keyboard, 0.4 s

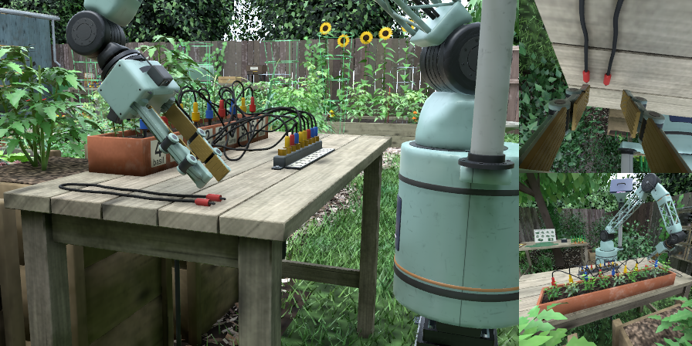R -93 170 962, 65 71 -28, 40 0 92, 58. Camera 228, 0 18 98, 100 -1 0

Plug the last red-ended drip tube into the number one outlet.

> d1 f24 s1 e1 x31
